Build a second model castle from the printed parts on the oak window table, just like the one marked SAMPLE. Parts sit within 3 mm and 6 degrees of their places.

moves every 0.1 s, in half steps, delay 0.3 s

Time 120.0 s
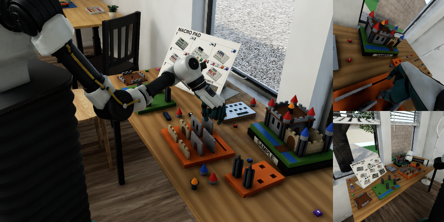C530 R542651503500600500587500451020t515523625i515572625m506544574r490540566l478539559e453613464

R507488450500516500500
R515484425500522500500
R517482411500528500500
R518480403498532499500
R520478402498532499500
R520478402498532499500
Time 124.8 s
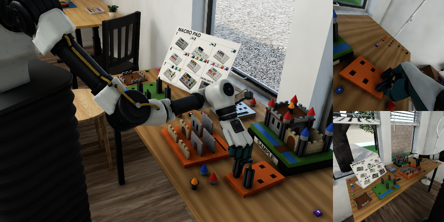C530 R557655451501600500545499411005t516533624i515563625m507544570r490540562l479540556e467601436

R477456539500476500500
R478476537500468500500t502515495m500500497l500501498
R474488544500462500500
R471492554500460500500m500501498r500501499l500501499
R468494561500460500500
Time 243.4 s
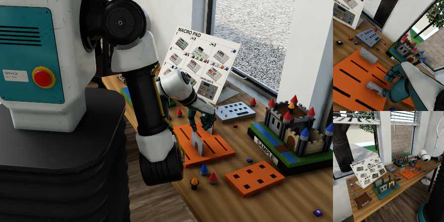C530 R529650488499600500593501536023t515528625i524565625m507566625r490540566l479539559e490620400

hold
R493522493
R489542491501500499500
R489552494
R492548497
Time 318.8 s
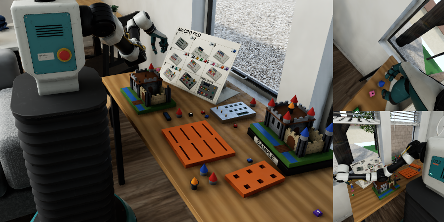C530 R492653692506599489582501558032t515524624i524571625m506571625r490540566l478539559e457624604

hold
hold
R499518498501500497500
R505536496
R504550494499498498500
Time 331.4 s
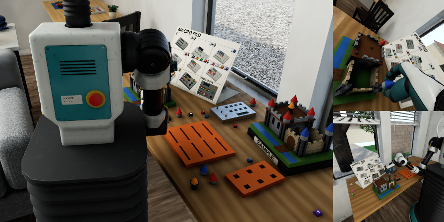C530 R501647581515599506508493599016t515530624i524560626m506562625r490543556l478542551e483647491

R495514503
R495514503
R495516503
R495516503
R495514503t502510497
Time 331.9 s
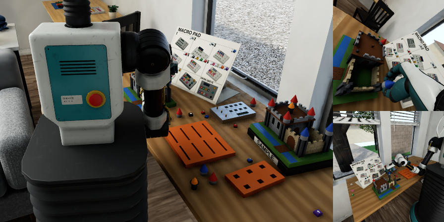C530 R501649581515599506508493599016t515530624i524560626m506562625r490543556l478542551e484647490

R495514503
R495514503
R495512503
hold
hold
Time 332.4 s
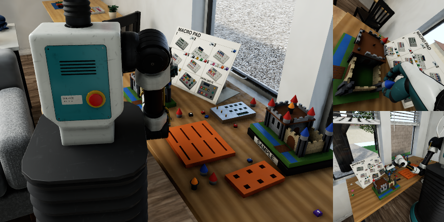C530 R501652581515599506508493599016t516530624i524560626m506562625r490543556l478542551e484648488

Rt500505499i500498499m500497499
Rt500500501i500499500m500499500
Rt500498500i500502500m500502500
Rt500496500i500505500m500505500
Rt500491499i501514500m500511500r500499502l500499501
R496504500t500491500i500511500r500500504l501497503
Rt500496500r500499504l501498505
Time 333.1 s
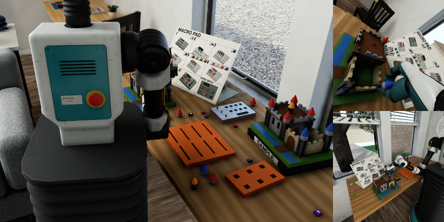C530 R501653581515599506508493599018t515528625i524560626m506562625r490543556l478542551e484648488

Rm501501500r501497504
R495490503r500498504l500500502
R495466503r500499505l500501503
R502446503
R514440504l500500502
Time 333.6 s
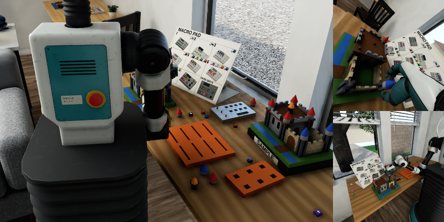C530 R501653581515599506508493599038t515520624i524573626m506573625r490541561l479539555e484648487

R539458503499498498500l500500501
R571492502498498497500
R593518501497498495500l501500501
R602526500497498495500
R600526501498496497500
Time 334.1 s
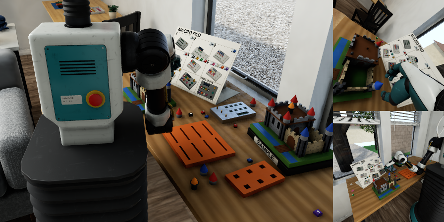C530 R505641581515599506507493599037t515521624i524573626m507573625r490540566l478540558e490645494

R600528501498496497500l500499501
R598524498497496495500
R601520494493496492500
R600512488487496489500
R601506482477494485500
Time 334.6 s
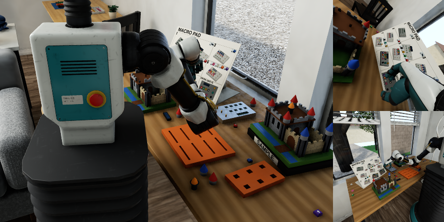C530 R532646580518598504505496600037t515521624i524573626m507573625r490540566l479540559e528635484

R599500479470494481500
R597500480468492477500
R593506485476492484500
R594516494491494493500
R593524501505494501500
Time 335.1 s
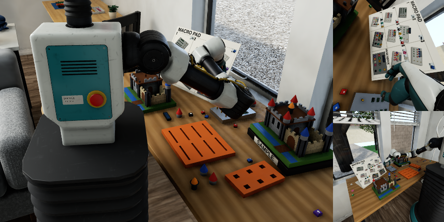C530 R559649575529595490501510599037t515521624i524573626m507573625r490540566l478539560e550615478

R588532508514496508500
R584534513518496510500
R583536514520496511500
R573532513519496509500
R556526509516498507500
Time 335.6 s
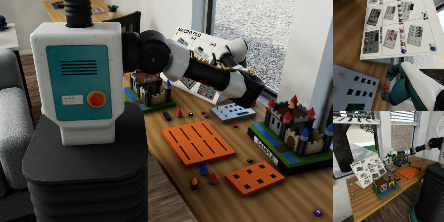C530 R584653574533593486496516599037t515521624i524573626m507573625r490540566l478539560e556604477

R531518505512498505500
R509508499
hold
hold
R491514493i500499500
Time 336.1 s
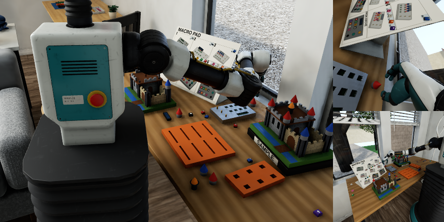C530 R602660578525597501492501600037t515521624i524573626m507573625r490540566l478539560e554606481

R489532493t500505499i499497499m500498499r500500499l501500499
R489542493t499500500i500499500m499500500r500500501l501500500
R492540495500500496500t500505500i500497500m500498500r500500499l500500499
R494536494t501509498i500495499m500496499r500500497l500500498
R494530494t500499500i500501500m500500501r500501500l500501500
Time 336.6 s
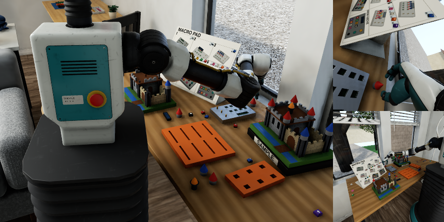C530 R601664578525597502492500600035t515522624i524572625m507572625r490540566l479539560e553608482

R496522493m500501501r500500501l500500501
R492516495500502500500i500503501m500502501r500500502
R494508494
hold
hold
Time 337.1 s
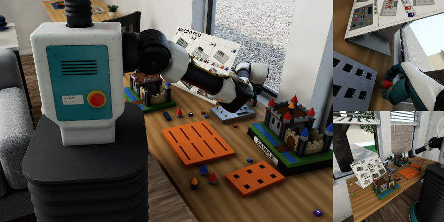C530 R601673578526596502492500600031t515525624i524571625m506571625r490540565l479539559e549614484

R497500490t500504501i500495500m500495500
hold
R496500489t500505500i500494500m500494500
Rt500506500i500494500m500494500
Rt500506500i500494500m500494500
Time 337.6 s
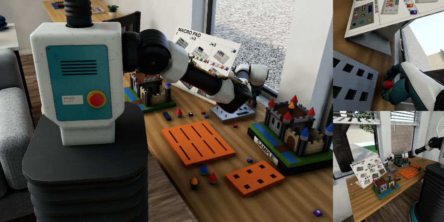C530 R601675579526597502492500600030t515524625i523570626m506569626r490540566l478539560e548614485

Rt500502500i500493500m500494500
Rt500499499i500493499m500500499
Ri500492499
Rt500503499i500497499m500497499
Rt501509499i500497499m500494499r500500499l501500499
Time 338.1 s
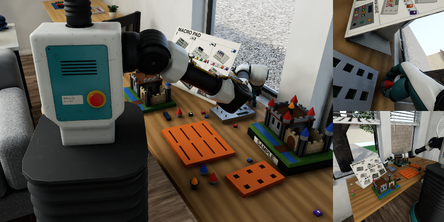C530 R601674578526597503492499600020t515528625i524563626m506563627r490540566l478539560e548614484

Rt501513497i499496498m500493498r500500497l501500497
Rt501514496i499494498m500493497
Rt501513497r500500497l501500497
Rm499492497r500500497l501501497
Rt500512497
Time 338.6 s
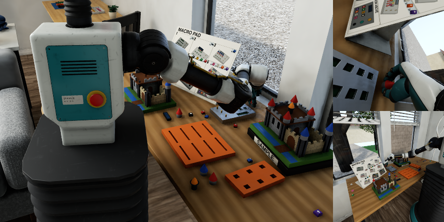C530 R601675578526597502492500600016t515529624i524560625m507562626r490540564l479539558e548614484

R495496491r500500497l500500498
R495476491r500500497l500500498
R496452493
R493430492t500510497i499496499m500493497r500501498l500501498
R484426489498502497500t500508498i499497499m500494497
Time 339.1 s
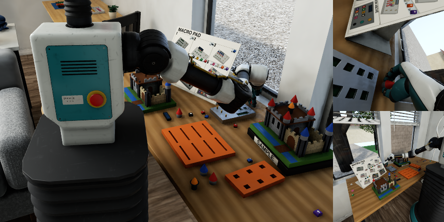C530 R601674578526597502492500600016t515530624i524559625m506562626r490540560l479540554e548614484

R457432481490504494500t500509498i499496499l500501499
R426446476482508490500t500511497m500493497r499501499l500501499
R404456475478512487500t500512497
R396462478480512489500i499495498m500492497r500501499
R392468487487506494500r500502499
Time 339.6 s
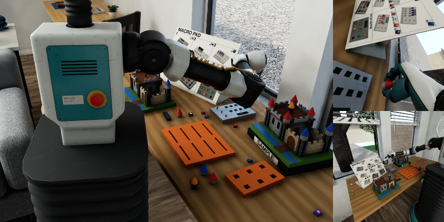C530 R595659576528596498494504600016t515529624i524559625m506561625r490541557l479541552e555605477

R390470495
R387472506503494501500
R387476518509490504500
R388480527511490507500
R388480531511490507500t500508498i500497499m500494497
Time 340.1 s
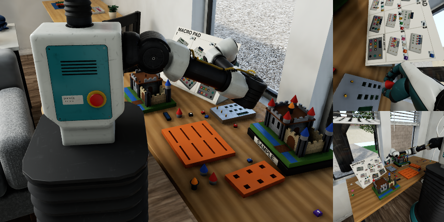C530 R570649572535593486500515599016t515529624i523559625m506561626r490543556l478541551e556605474

R388482538510486506500
R391484543509484504500t500509498
R395488550509480504500
R398490555508478502500
R403492560507476500500
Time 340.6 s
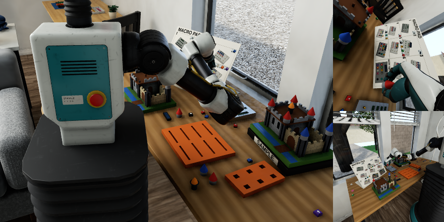C530 R543643578531595500489504599016t515529624i524559625m507561625r490543556l478541551e542623481

R402492562507476500500
R404490561507478500500
R404490561508478502500
R404490561510476501500
R403490560510476501500
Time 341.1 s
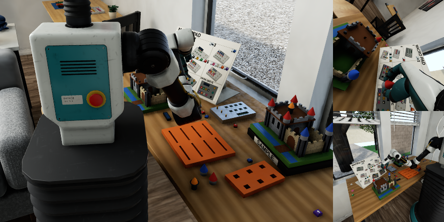C530 R518639592528595512470496595016t515529624i524559625m507561625r490543556l478541551e512637498

R402492555507476500500
R400496552505474501500
R397502542500472500500
R395506534495470499500
R392512526489468497500
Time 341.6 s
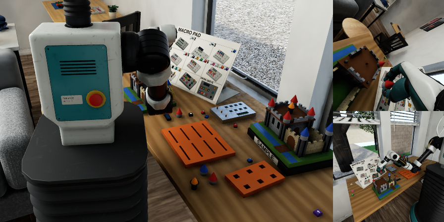C530 R494636607523594524451490587016t515529624i524559625m507561625r490543556l478541551e488636510

R395516518486468496500
R405524512488470495500
R421530512489472497500
R448542510t501509498i499498500m499493498
R474546506498494501500
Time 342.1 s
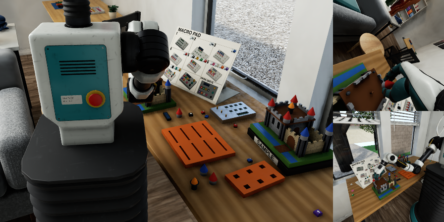C530 R468637613518596522429497571016t515529624i524559625m507561625r490543556l478541551e470628518

R489534502t501510497i499497499m499492497
R494514501
hold
Rt500510498
hold
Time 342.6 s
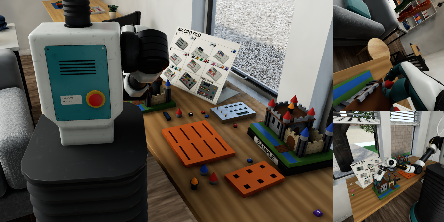C530 R459645615517596520423500563016t516529624i524560626m506561626r490543556l478541551e464626518

hold
hold
R498506504
R497508506
hold
hold
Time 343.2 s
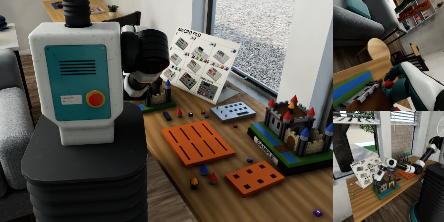C530 R458645614517596521423500563016t516529625i524559625m506561625r490543556l478541551e464626518

Rt499510498
hold
hold
R496506505498500504500
R492508507496498509500
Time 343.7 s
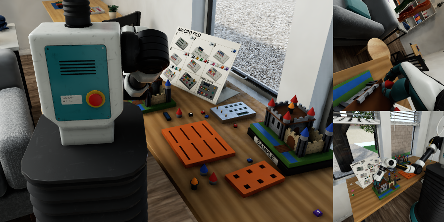C530 R458646615517596521423500563016t516529625i524559625m506561625r490543556l478541551e464626518

R493510509495498512500
R496512505
R498512504498500504500
R496514500
R497514502
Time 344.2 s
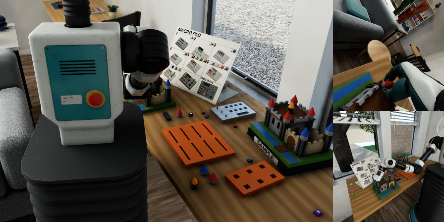C530 R458647616511598519422497563016t515529625i524559625m506561625r490543556l478541551e466625520

R497516502
R497518502t499511497
R497502502500500500500t499513496m500492496
Rt500512496
hold
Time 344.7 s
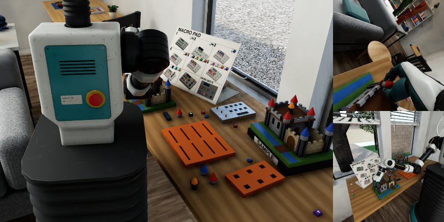C530 R458648616510598518422496563016t515529625i524559625m506561625r490543556l478541551e467625520

Rm500491496
hold
hold
R496502500
R496494500
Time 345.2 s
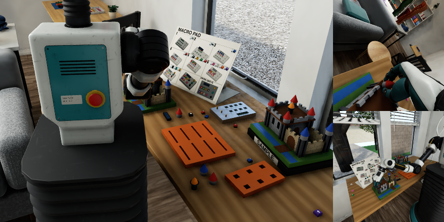C530 R458648616510598518422496563016t514530624i524559625m506561625r490543556l478541551e467625520

R497486502
hold
R497498502
hold
hold
R497506502502498499500
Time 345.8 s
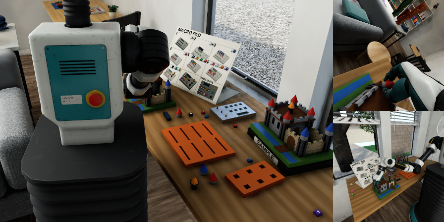C530 R457646616510598518422496563016t514530624i524559625m506561625r490543556l478541551e467625520

R497510499505498497500
R496514498506498499500
R495518499503500498500
R497518502502500499500t501512497i499496499
R498516504
R499516503
R498516501
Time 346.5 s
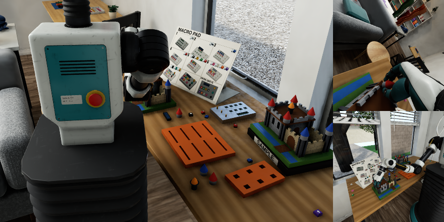C530 R457647615510597522421495562016t514530624i524559625m506561625r490543556l478541551e466627518

R497518502
R497516502t501510498i500497499m500492497
R497514502t500508498i500498499m500493497
R497502502t500509498i500497499
Rt501510498
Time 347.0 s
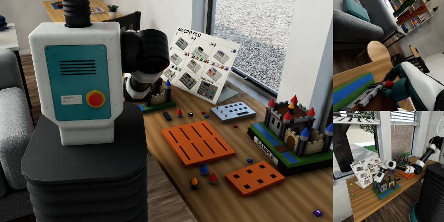C530 R457650615510597522421495561016t515530624i523559625m506561625r490543556l478541551e467628517

Rm500492497
Rt501511497
hold
hold
Rt500508498i499498499m499494497
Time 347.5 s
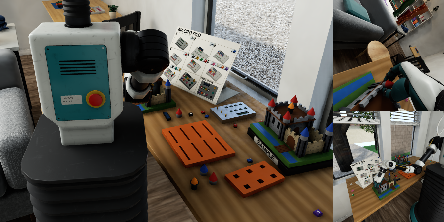C530 R457651616511597522421495562016t515529625i524559625m506561625r490543556l478541551e467628517

Rt500503499i500499500m500498499
Rt500499500i500501500m500501500
Rt500497500i500503500m500503500
Rt500495500i500505500m500505500
Rt500490500i500513500m500511500r500500503l501498502
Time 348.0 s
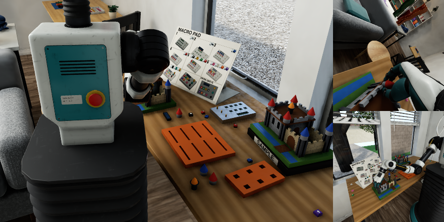C530 R457650616510597522421495562016t516529624i524559625m506562625r490543556l478541551e467628517

Rt500493500i500511500m500509500r500499504l500498505
Rt500497500i500507500m500505500r500498507l500498505
Rt500501500r500499504
Rr500500503
R498502501r500500502l501500502
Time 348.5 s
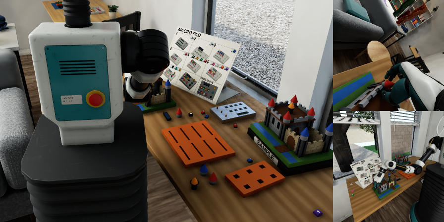C530 R457650616510597522421494562037t515520624i524571625m506572625r490542559l479540553e467628517

R498486501r500500502
R497464502i499500500
R497446502r500499501l500500502
R497440502r500499501
R497448502
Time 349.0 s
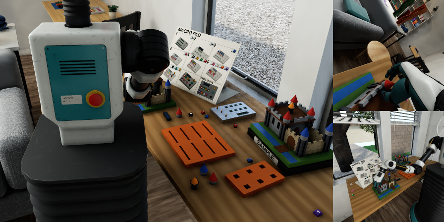C530 R457649615510597522421495562037t516521624i524573625m506573625r490541564l479539558e467628517

R495460503r500500501
R497478502
hold
hold
hold
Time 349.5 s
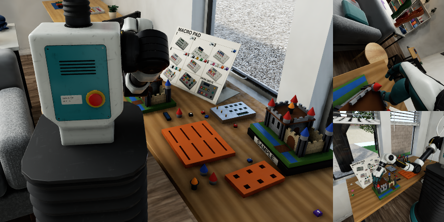C530 R457636615510597522421494562037t516521624i523573625m506573625r490540566l479539560e465623521

B499502497
B497508488
B493517475
B489528461
B486537449
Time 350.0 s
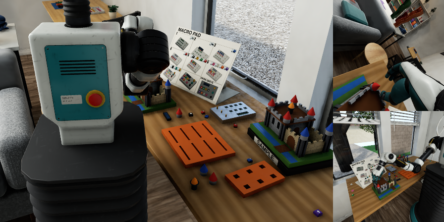C530 R458634615510597522422495562037t516521624i523573625m506573625r490541566l479539560e465622522

B483541441
B482545434
B482549429
B482551425
B482550427
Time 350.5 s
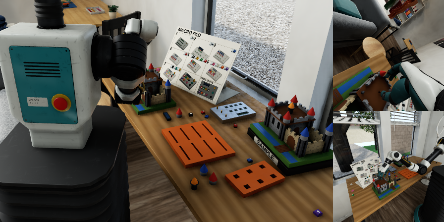C530 R469634600514597520434494575037t516521624i523573625m506573625r490541566l479539560e460624507

B482549430
B483544437
B485537446
B488529458
B492520471
